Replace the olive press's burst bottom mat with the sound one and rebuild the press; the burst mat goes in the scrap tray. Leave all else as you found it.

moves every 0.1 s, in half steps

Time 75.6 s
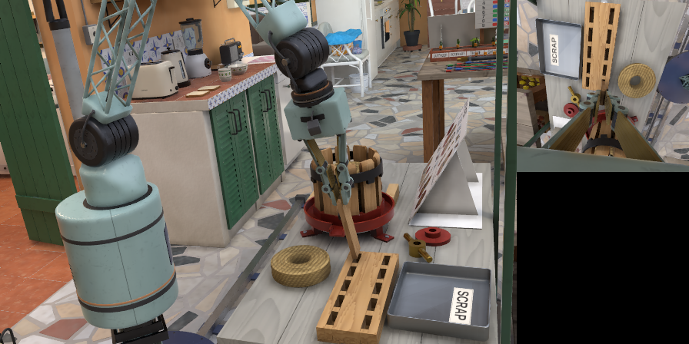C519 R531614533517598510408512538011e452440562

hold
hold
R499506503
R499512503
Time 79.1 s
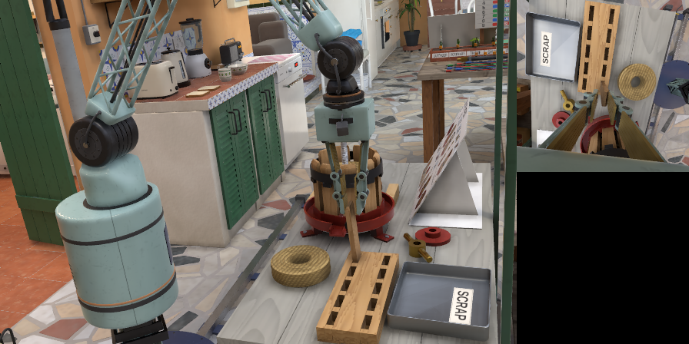C519 R538622537500600500407500536021e468447566

R499452503
R497430512
R494424525
R488430550
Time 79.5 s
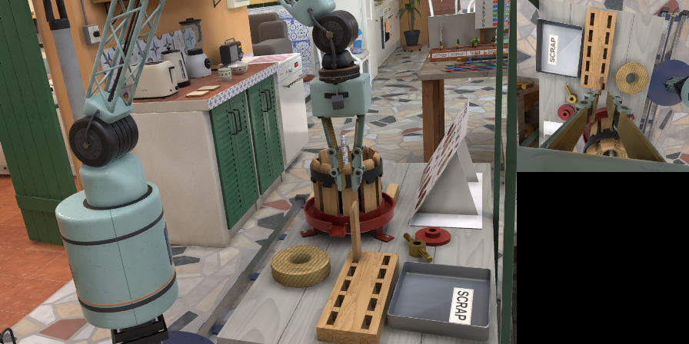C519 R537607541501600499407501537020e459441571

R481440577
R478458599
R474472609
R474488614
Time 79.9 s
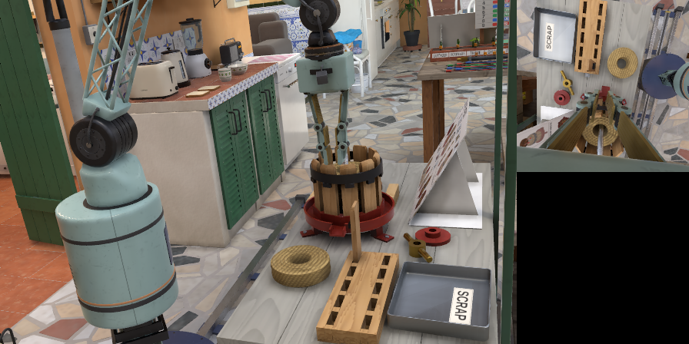C519 R532599563501600498407502537020e449433584

R473496617
R475504616
R473510617
R473516612
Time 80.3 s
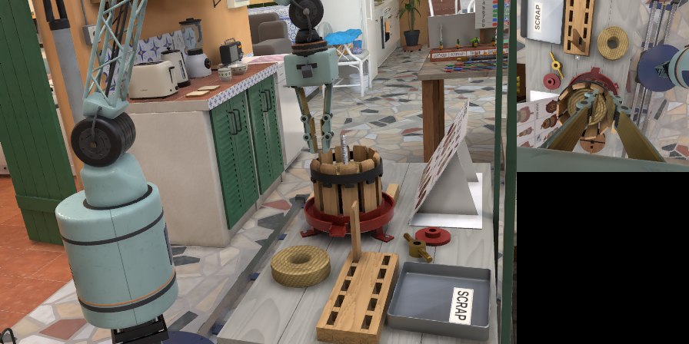C519 R526599589501600497407502537020e444430596

R475520607
R478522590
R483522568
R491530537
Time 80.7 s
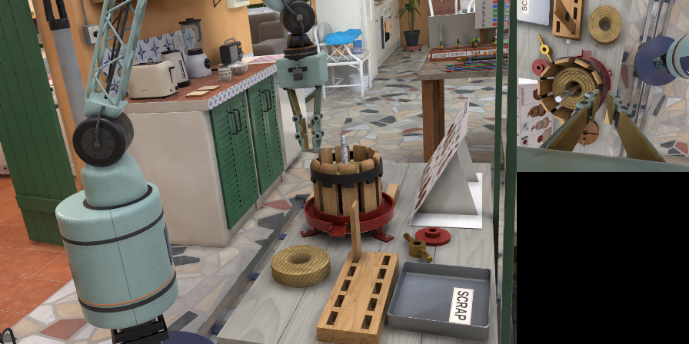C519 R521604606501600497407501537020e443430604

R495538518
R498550505
R499558503
R502552499
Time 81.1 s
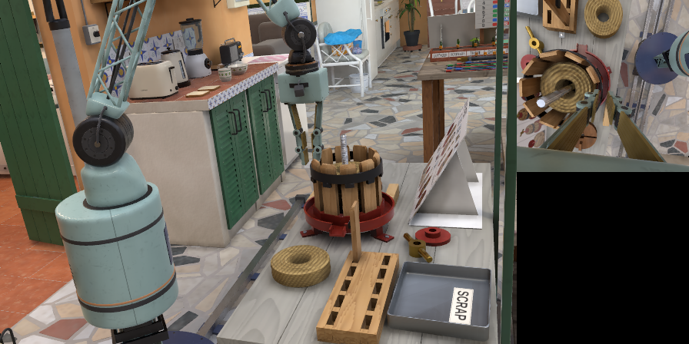C519 R521615607499600499407500536020e452434605

R502538499502500499480
R497518499
R498506501
hold
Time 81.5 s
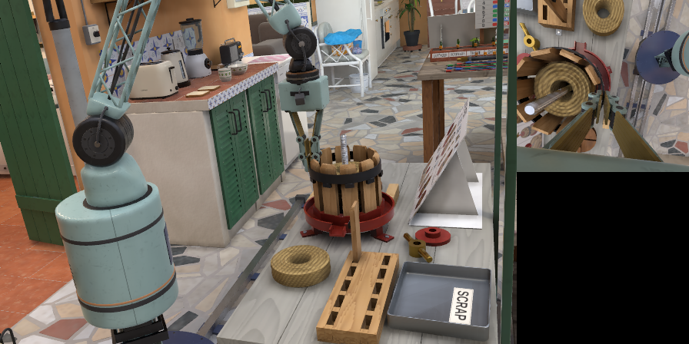C519 R521619607500600500407500537005e456436605

hold
hold
hold
hold
R500482500498500496500
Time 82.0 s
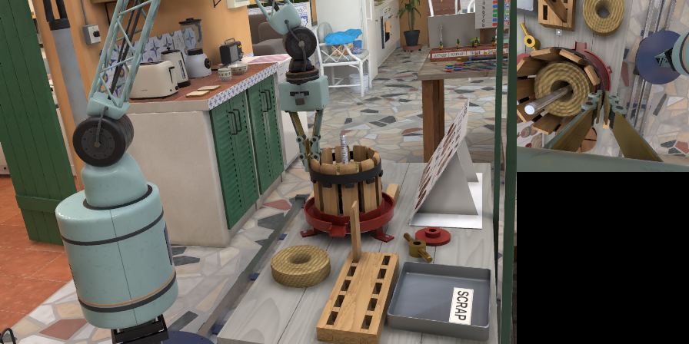C519 R521619607500600500407500537004e456436605

R500466500498500492500
R500452500498500492500
R500444500
R500436500
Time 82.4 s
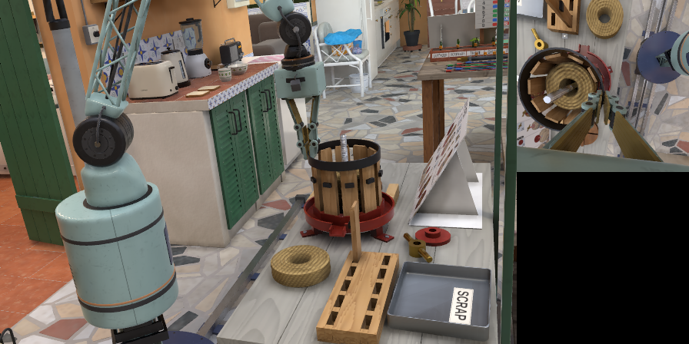C519 R521608607503600499407503537005e447431605

R500434500
R500426500
R500418500
R502430504
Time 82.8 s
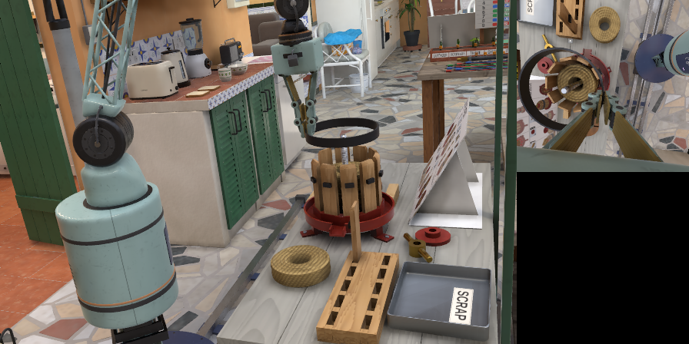C519 R521592607503600499407503537005e434426604

R505448515
R513466547
R520478577
R526494594
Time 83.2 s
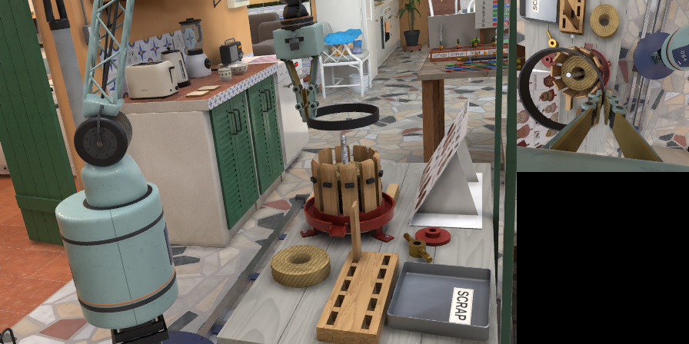C519 R524585620502600497407503537005e431425608

R527506600501498497500
R526518603
R524530599
R524538595
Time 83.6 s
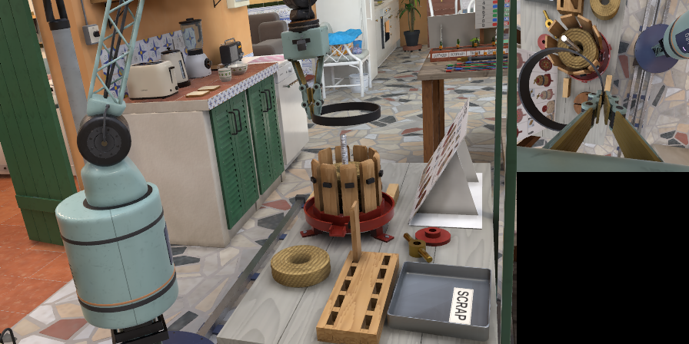C519 R529591642502600496407503536005e440429618

R525548590
R525558586
R521566578
R517574569
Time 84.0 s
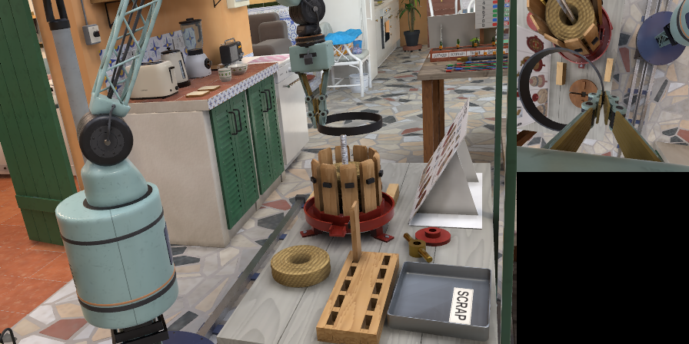C519 R534604660501600497407502536005e452436630

R515582561
R516590552
R513594542
R511598532
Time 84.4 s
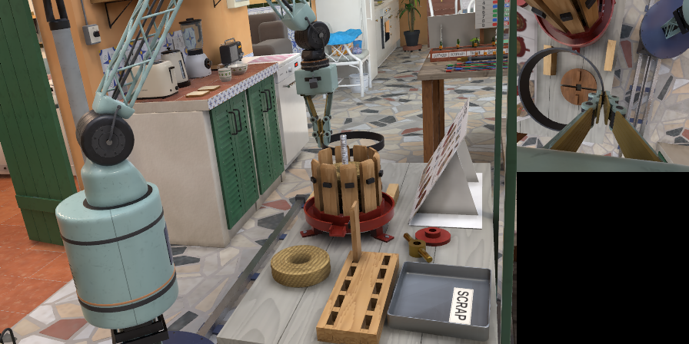C519 R537625671501600498407502536005e466447641

R507598525
R505600515
R502598508
R501586502
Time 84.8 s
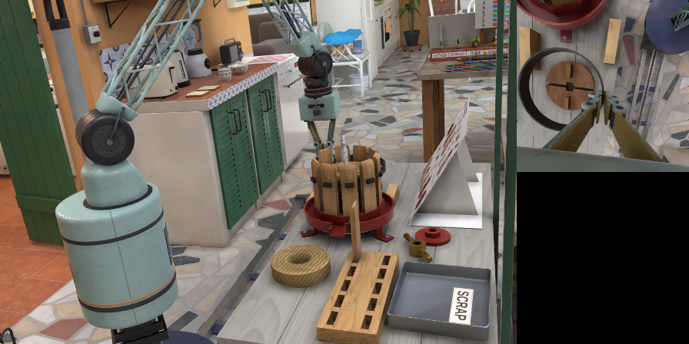C519 R537647675502600498407502536005e480460649

R500572500500500496500
R499556498
R499544498
R501530497
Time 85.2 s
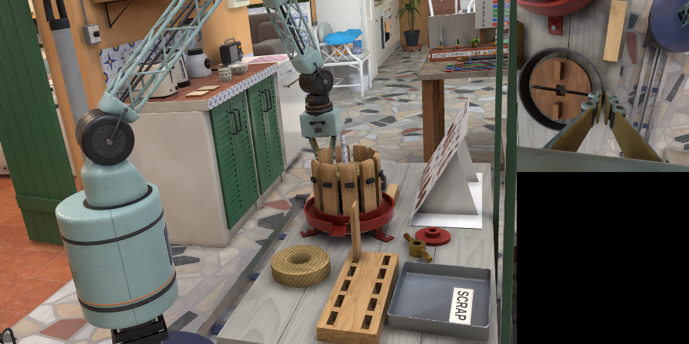C519 R537660675502600499407503536005e488468653

R501522497
R499510498
hold
hold
hold
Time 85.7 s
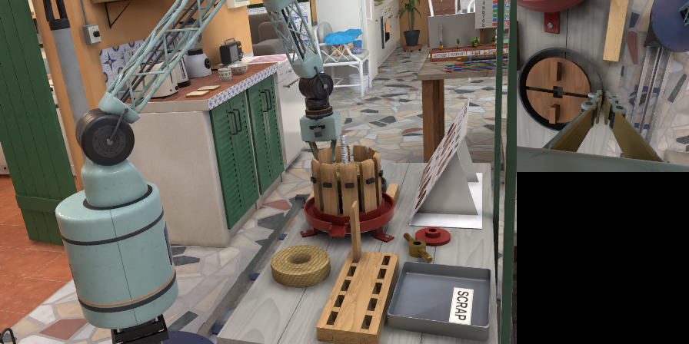C519 R537662675503600499407503536005e490471654

R502500499499500498510
hold
R500498500
hold
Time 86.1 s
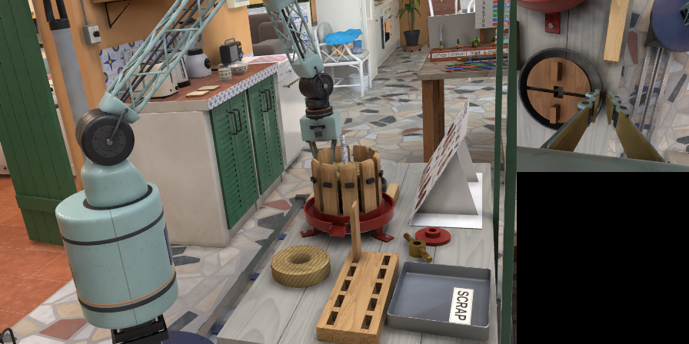C519 R537662675503600499407503536016e490471654

hold
hold
hold
hold
R500482500
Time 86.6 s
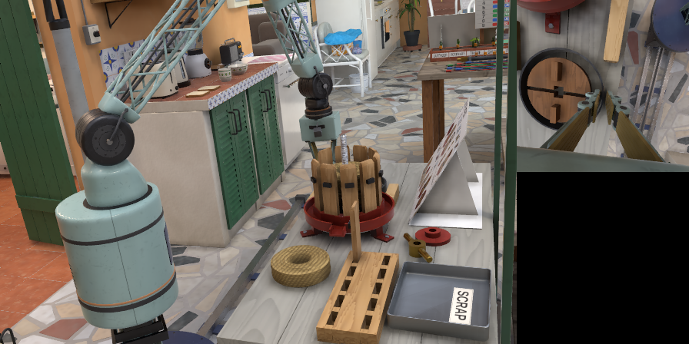C519 R537662675504600498407504536016e489470654

R500454500
R499424494500498500512
R497404484500496500500
R494392468501494502500
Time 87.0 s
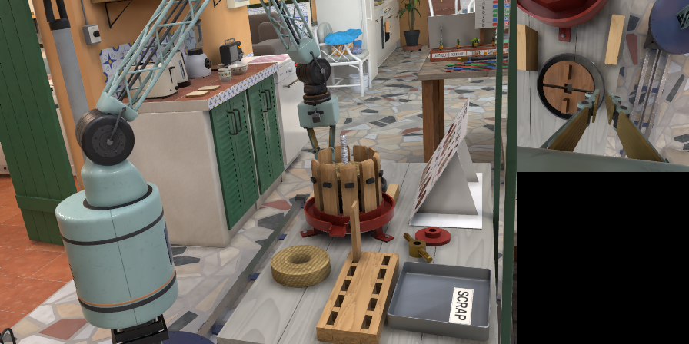C519 R537647673504600499406505535022e480460649

R490392445499488503500
R488402426499484503500
R483408417499482503500
R483414407500480504500
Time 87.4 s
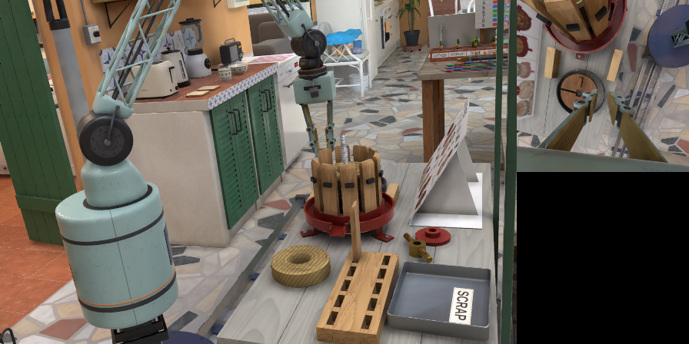C519 R535624659505600500403505524028e465444634

R482420400498480505500
R482426396497478504500
R479432395495478504500
R479438389495476504500
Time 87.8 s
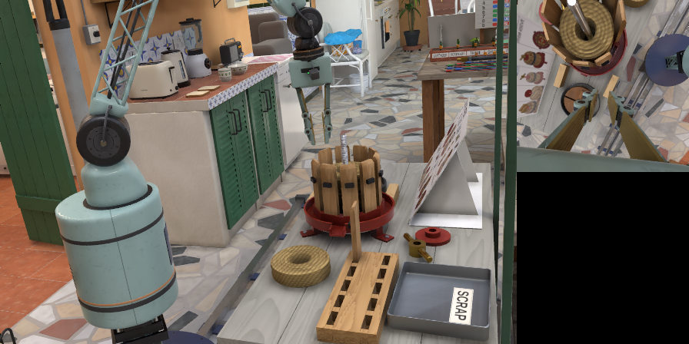C519 R531607636504600502400503507028e451434618

R478446387495476504500
R478454382495476504500
R479466380495474504500
R478484387494476505500
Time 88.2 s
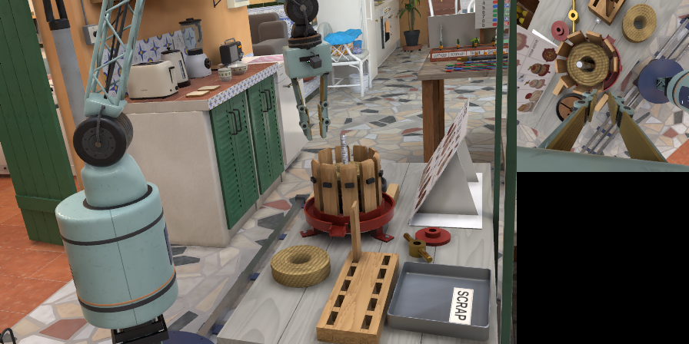C519 R526597611502600503401502488028e441429605

R480506401494478505500
R486534427495484503500
R492558451495490503500
R495570476
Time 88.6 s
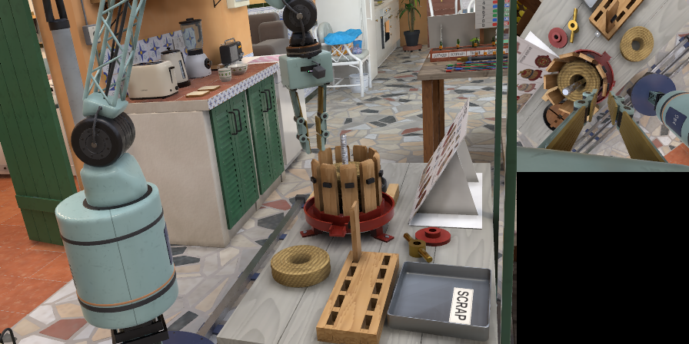C519 R523602594500600503403501475028e444430598

R498574492
R499564498
R500548500
R499528498497498499472
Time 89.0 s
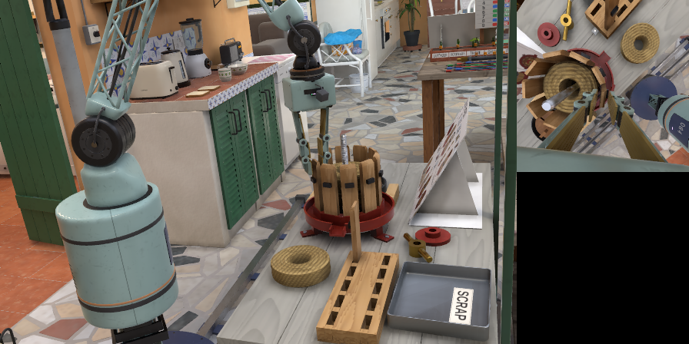C519 R523616593499600501403500475028e455435597

R500512500
R500502500
hold
hold
